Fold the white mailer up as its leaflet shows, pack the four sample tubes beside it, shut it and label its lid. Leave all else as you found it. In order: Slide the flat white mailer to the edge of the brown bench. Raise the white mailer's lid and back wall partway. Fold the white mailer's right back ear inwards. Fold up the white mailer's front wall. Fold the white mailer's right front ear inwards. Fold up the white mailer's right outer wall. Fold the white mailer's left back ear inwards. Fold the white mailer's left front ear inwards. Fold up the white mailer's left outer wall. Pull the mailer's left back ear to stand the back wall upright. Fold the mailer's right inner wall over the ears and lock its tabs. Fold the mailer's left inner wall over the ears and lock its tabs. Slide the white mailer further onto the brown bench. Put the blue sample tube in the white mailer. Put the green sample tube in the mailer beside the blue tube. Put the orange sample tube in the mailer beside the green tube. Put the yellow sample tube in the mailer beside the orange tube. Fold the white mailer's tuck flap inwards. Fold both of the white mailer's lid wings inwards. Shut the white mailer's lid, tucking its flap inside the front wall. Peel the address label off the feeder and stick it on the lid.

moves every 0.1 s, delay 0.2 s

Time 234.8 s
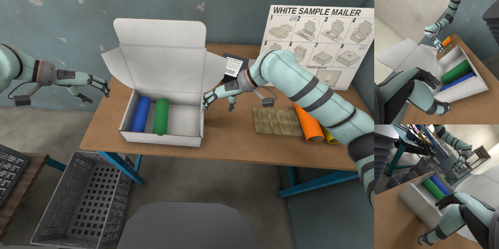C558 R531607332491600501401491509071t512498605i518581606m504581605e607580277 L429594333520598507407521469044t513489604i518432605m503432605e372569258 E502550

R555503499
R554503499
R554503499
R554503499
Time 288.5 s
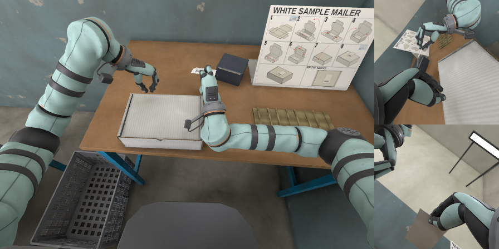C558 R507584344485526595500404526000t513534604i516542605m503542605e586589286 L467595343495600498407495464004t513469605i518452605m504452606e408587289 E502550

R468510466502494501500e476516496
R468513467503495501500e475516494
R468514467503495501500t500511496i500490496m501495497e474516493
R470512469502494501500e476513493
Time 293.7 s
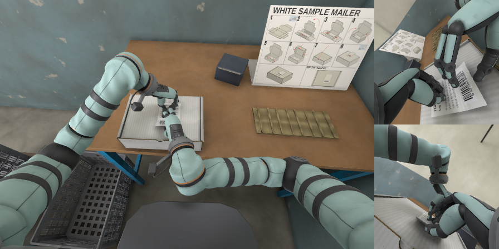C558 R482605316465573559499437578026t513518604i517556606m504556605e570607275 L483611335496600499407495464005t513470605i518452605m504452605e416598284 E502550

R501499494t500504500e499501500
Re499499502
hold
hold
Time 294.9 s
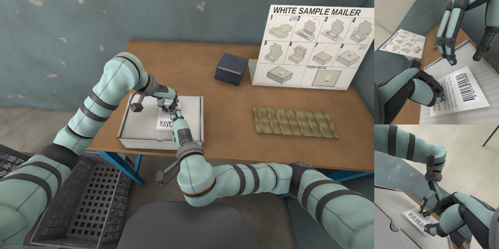C558 R496602311483573566491432573041t513513605i517567606m504567605e577607272 L482611331496600499407495463006t513469604i517450606m503451606e415600282 E502550

R543495514493507497500e531491493 L499503478i500499501
R544496516491507498500e531489493 L499503479i500500501
R544496516491506499500e531488492 L499503479m500500499
R543495516491506499500e530486492 L499503479i501500500
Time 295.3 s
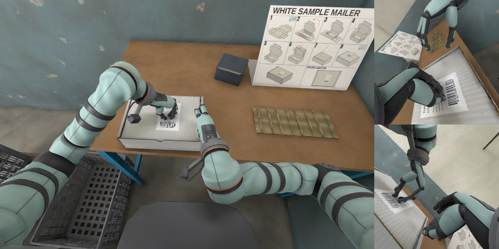C558 R513600316493578562492438578044t513511605i517567606m504568605e591603270 L482611324496600499407496463006t513469605i517449606m503452606e412602278 E502550

R533495512494505499500e522488495 L499503483i501500500
R515497505e510494498 Li501500500
Re501499500 L499502496
R499499499
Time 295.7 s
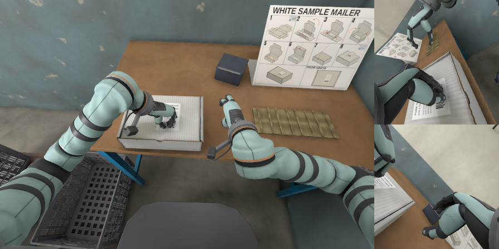C558 R529599322498585553497447585044t513511605i517567606m504568605e601598267 L482611317496600499407495463004t513469605i518452606m503452605e410603275 E502550

Li500499500
L499497498t500505499i500494499m500495500
L499488498t500510499i500486499m500490500
L491480501t500516500i500483499m500487500
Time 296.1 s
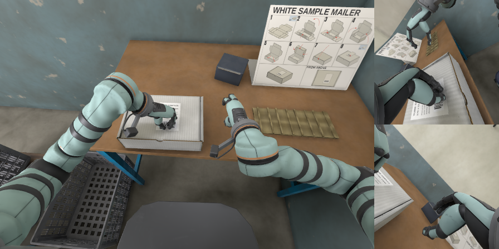C558 R529599322498584553497446584044t513511605i517567606m504568605e601598267 L482611316495600498407495463005t513469605i518452606m503452605e409602275 E502550

L476477505500500499500t500514500i500487500m500487500
L464481509501500497500i500494500e477490493
L459489512502500495500e480499483
L457494515502500495500t500502500e482502480
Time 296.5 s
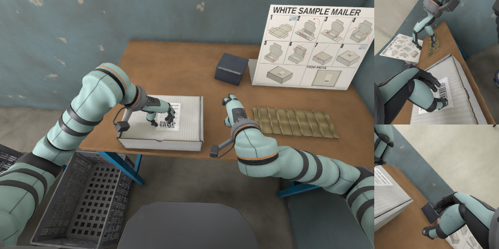C558 R529599322498584554497446584044t513511605i517567606m504568605e600598266 L475603318496600499407496463034t513484605i518435605m503438605e402597276 E502550

L457495515502500494500e484501481
L458496515503500494500e487501483
L457496515503500494500e489501486
L457496515503500494500e491499489
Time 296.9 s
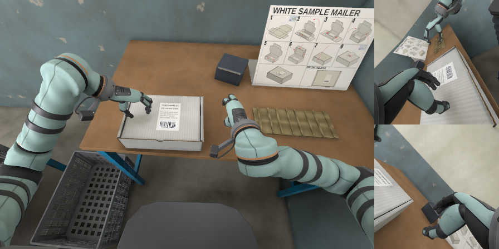C558 R529599322498584554497446584044t513511605i517567606m504568605e601598267 L456601325506600502407506463039t512487604i518435605m503435605e395597268 E502550

L458496515503500495500e492497492
L468496511502500496500e495497496
L485497504
hold
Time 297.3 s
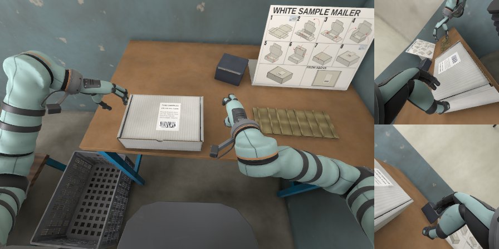C558 R529599322498584554497446584044t513511605i517567606m504568605e601598267 L438599332515599506408517464039t512487604i518435605m503435605e391597264 E502550

hold
hold
L501499499
hold
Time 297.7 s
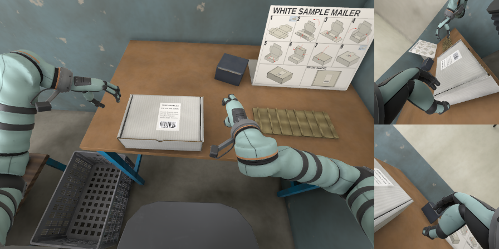C558 R529599322498584554497446584044t513511605i517567606m504568605e601598267 L436599333516598506408517464039t512487604i518435605m503435605e391596264 E502550

L501499500
L501499500
hold
hold
hold
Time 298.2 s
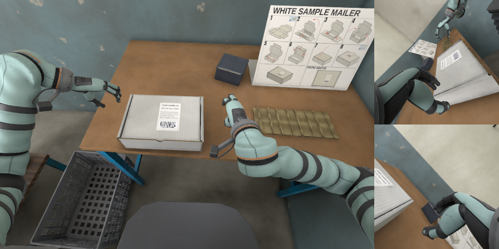C558 R529599322498584554497446584044t513511605i517567606m504568605e601598267 L436599333516599506408517464039t512487604i518435605m503435605e391597264 E502550

hold
hold
hold
hold
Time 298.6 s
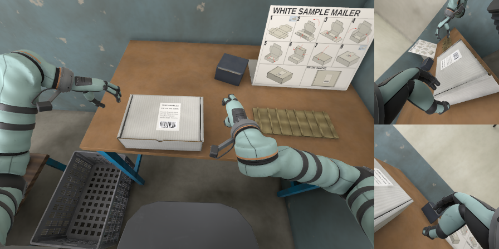C558 R529599322498584554497446584044t513511605i517567606m504568605e601598267 L436599333516599506408517464039t512487604i518435605m503435605e391597264 E502550

hold
hold
hold
hold
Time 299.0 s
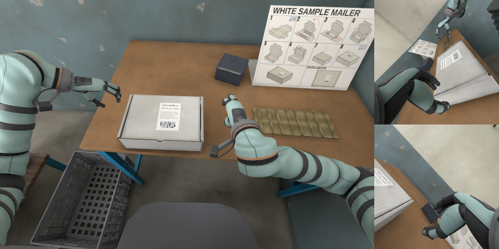C558 R529599322498584554497446584044t513511605i517567606m504568605e601598267 L436599333516599506408517464039t512487604i518435605m503435605e391597264 E502550

done
